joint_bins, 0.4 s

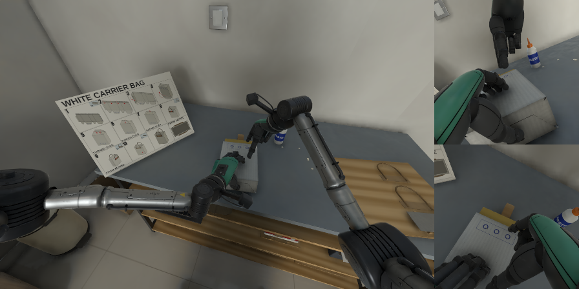R joints 44 17 -20 94 31 -91 41, 584 -116 121, -17 38 -91, 96 -13 -23, 70, tips 15 -12 123, 16 102 125, 6 44 74, -9 40 66, -21 39 59. L joints 74 31 -102 108 -15 -52 113, 507 -79 63, 38 -44 -82, -85 18 -49, 77, tips 15 -1 125, 21 -91 126, 4 -96 125, -12 -96 121, -27 -90 109. Torso joints 220. Base. Head 0 34. Camera 155 0 526, 73 0 -68, 0 -100 0

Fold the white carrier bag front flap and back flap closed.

167 113 124 57 134 125 114 185 128 128 128 128 128 128 128 128 128 128 128 128 128 128 128 128 128 128 128 128 128 128 201 128 128 128 128 128 128 128 128 128 128 129 127 128 128 128 128 128 128 128 128 128
